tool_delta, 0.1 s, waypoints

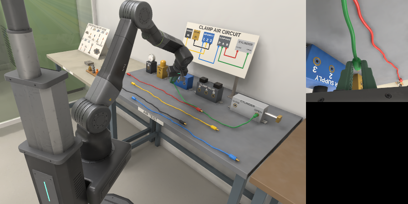R 142 518 1227, -16 83 54, -96 0 -28, 15. Base. Camera 603, 2 48 88, 100 -4 0

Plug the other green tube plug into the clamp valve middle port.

R519488487511499515486 B500501500
